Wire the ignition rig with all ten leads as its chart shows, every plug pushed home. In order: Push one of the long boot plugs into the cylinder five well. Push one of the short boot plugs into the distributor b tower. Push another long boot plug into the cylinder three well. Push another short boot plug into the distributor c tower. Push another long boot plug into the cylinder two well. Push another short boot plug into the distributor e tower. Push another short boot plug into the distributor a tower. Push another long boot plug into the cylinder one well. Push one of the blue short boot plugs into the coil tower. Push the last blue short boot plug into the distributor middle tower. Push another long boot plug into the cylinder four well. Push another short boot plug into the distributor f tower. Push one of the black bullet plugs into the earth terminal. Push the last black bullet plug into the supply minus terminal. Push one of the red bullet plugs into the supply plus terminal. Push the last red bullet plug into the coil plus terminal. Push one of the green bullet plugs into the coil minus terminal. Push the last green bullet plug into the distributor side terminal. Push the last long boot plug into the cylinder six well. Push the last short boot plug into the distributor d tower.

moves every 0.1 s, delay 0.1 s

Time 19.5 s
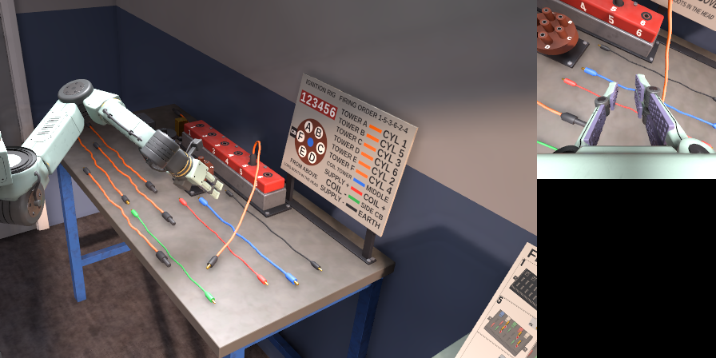C530 R472698572539578548587486452027e385652607

R503508444479497514500e541505487
R503509442479498515500e542511487
R504512443480498515500e542514485
R504517444481498516500e542518483
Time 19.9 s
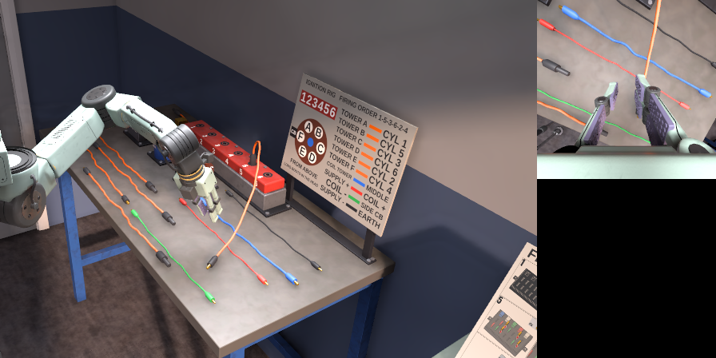C530 R474701549521595524591491459027e403655602

R504524452484499516500e537521484
R504528462488499513500e530521486
R503527477493499507500
R501521489
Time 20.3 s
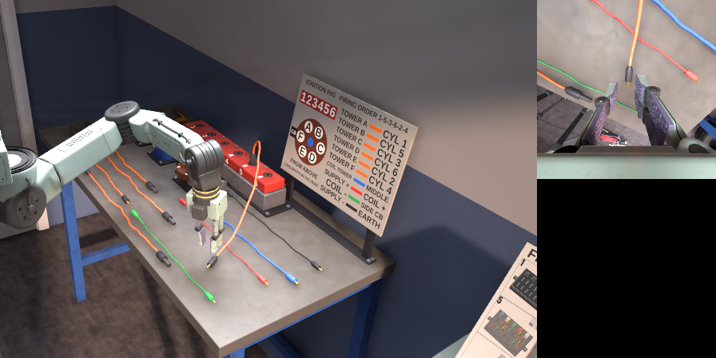C530 R476712533503600507592500462027e415663596

R500513497
R500508500
R500504501500500500500
hold
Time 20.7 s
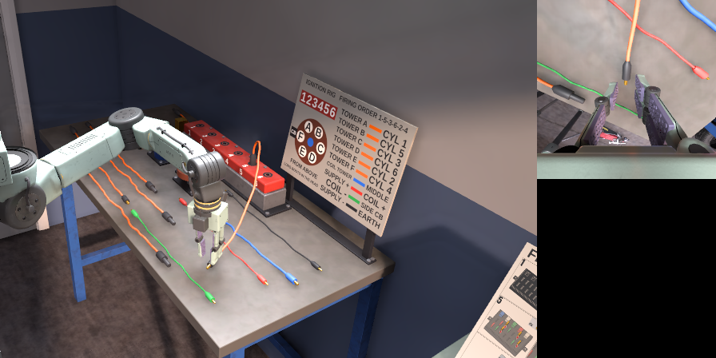C530 R476716532503600506592500462027e416665596

hold
hold
R503505506500503500497
R506511512500506500500
R508516515499505500500
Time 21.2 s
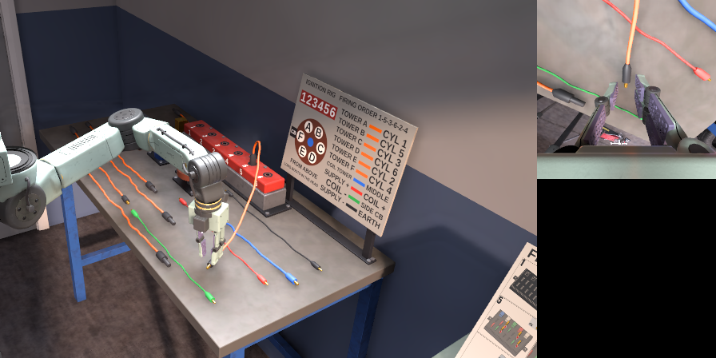C530 R477718534503600506591500458025e415667597

R507517514499503500500
R504515509
R502510505e498500501
R501505502e499497500
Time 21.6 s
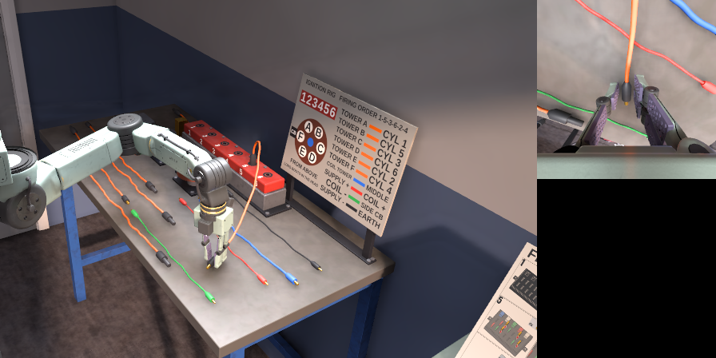C530 R479724538503600505590500455024e413670599

hold
hold
hold
R500500500500500500476
hold
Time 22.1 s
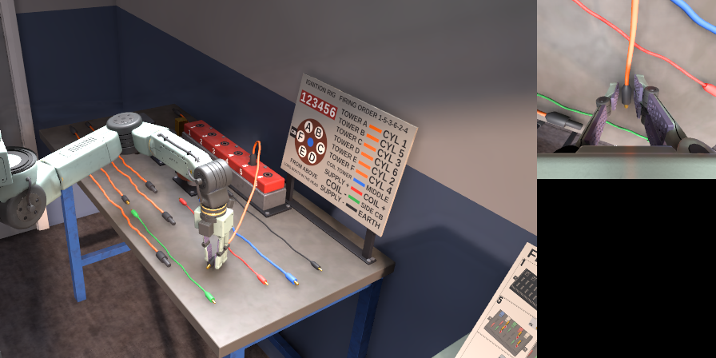C530 R479725539503600505590500456023e413670599

hold
hold
hold
hold
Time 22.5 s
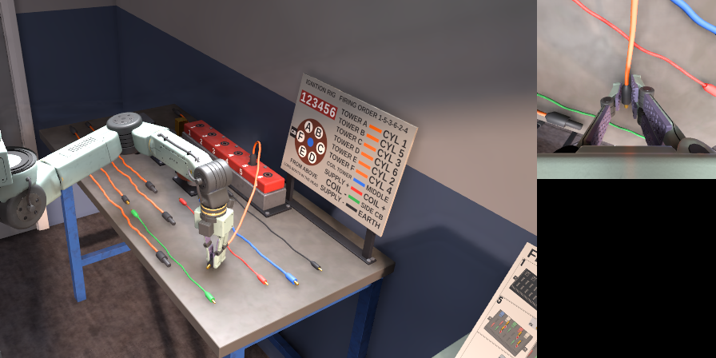C530 R479725539503600505590500456014e413670599

hold
hold
R500496500
R500491500
R499481502501501499500
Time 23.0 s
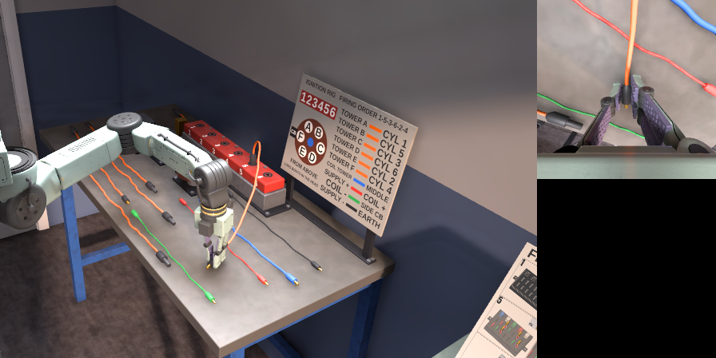C530 R479724539503600505590500456014e413669599

R499472507504502496500
R497467521511504490500
R496469535518505484500
R495476547522504482500e465470512
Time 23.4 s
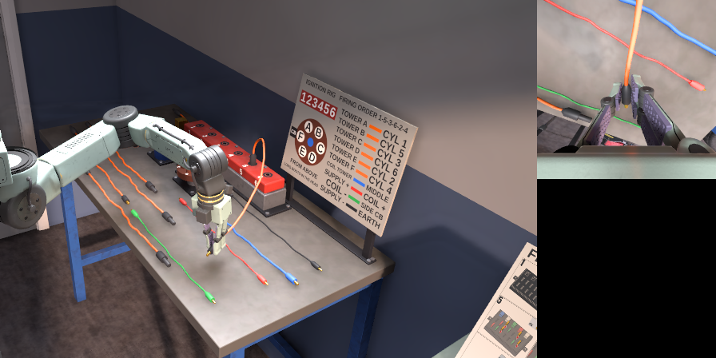C530 R478712545513598516587496452014e407661601

R497482552523502484500e465474511
R498487557523500486500e466479509
R499489560522498487500e467484508
R501491560520496488500e470488507
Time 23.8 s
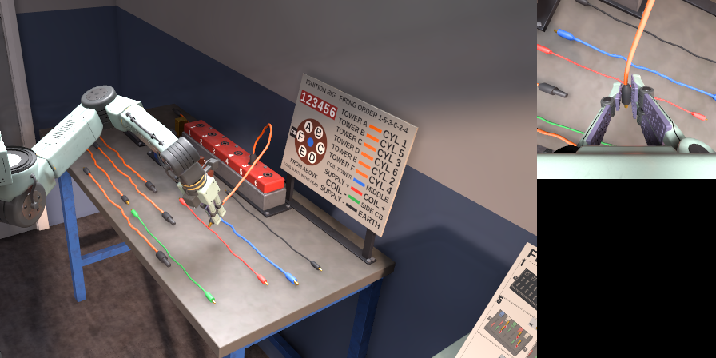C530 R476705567534582545585494448014e392652605

R502491561520495488500e473489505
R500491560521495488500
R497491559521495488500e477503507
R492491556522496489500e477511509
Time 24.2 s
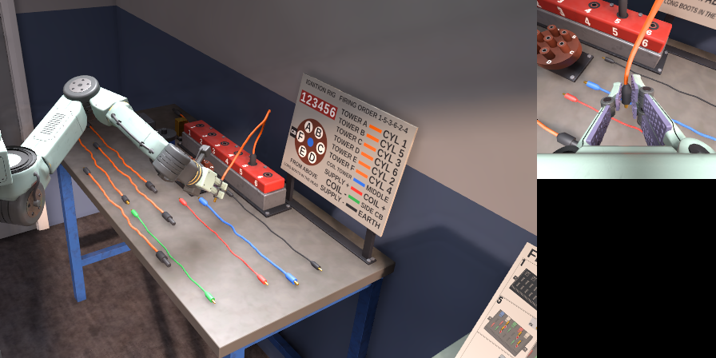C530 R476701592542559569587494451014e381649607

R486491552522496490500
R477489546523496491500
R470488543523496491500e471502504
R471493543519496493500e469514507
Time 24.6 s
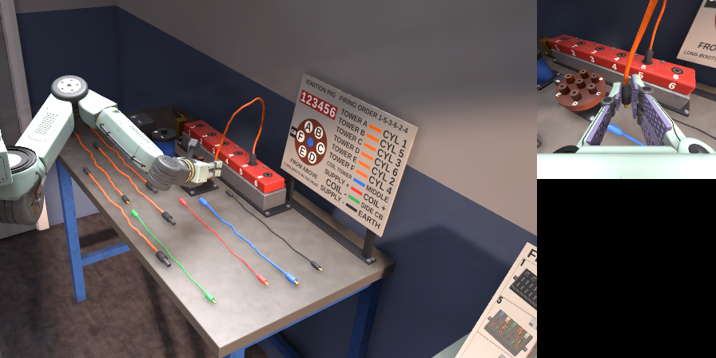C530 R468697613544527585589498455014e369651609

R478499544514495495500e476513505
R491505540509496497500e487508503
R503507533e497505501
R508507523
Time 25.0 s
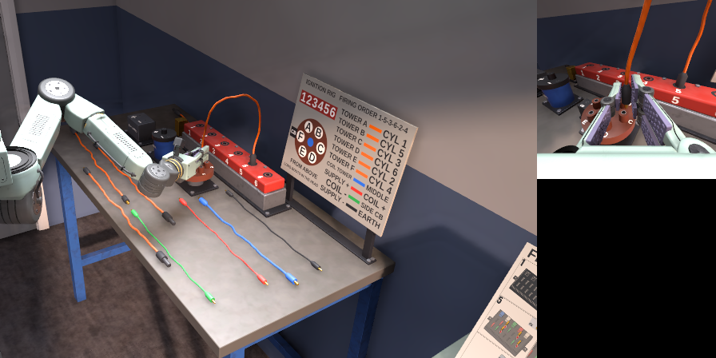C530 R461697630540509591591500459014e363655611

R507505515
R504502507
R502501504
hold
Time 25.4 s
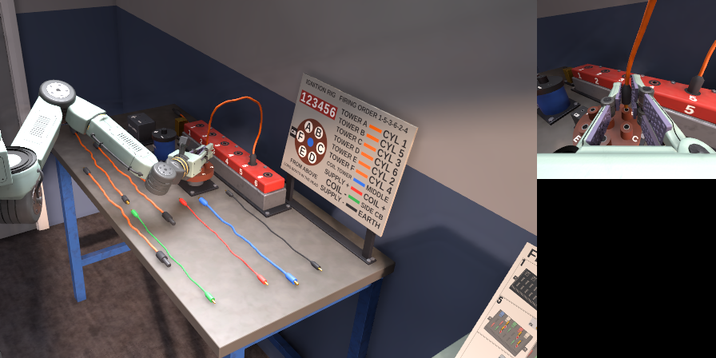C530 R464698635540509591591500459014e363656611

hold
R500500500
hold
hold
R500502500499500499500
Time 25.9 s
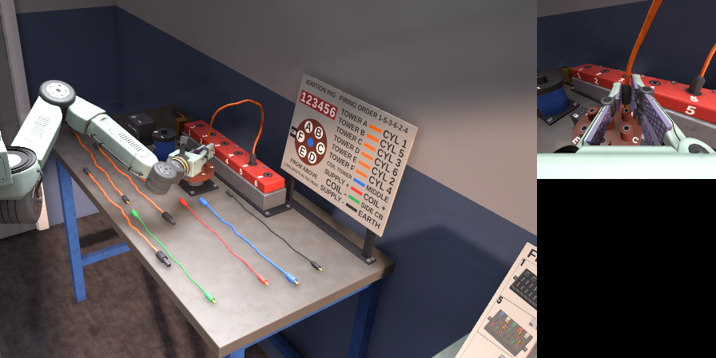C530 R464698636540509591591500459014e363656611

R501503500
R501505500499500499500
R500506499
R499507500
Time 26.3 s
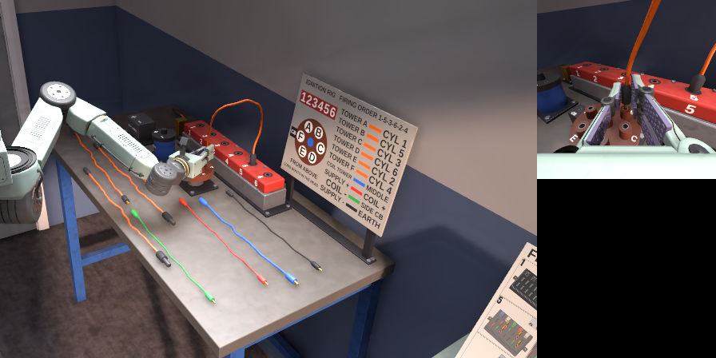C530 R464700636541510591591498459014e363657612

R500507500
hold
R500504500
hold
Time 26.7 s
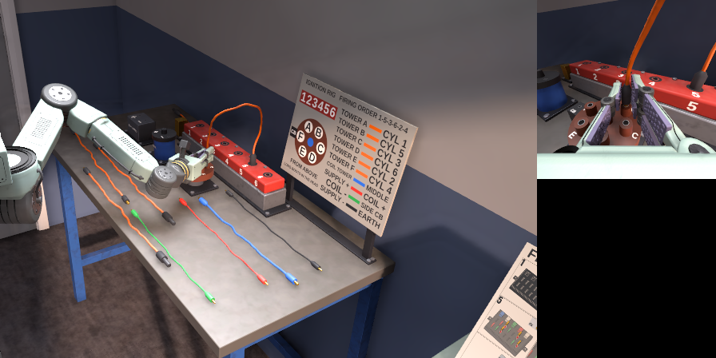C530 R464701636541509591591498459014e363658612

hold
R500507500
R500511500
R500513500
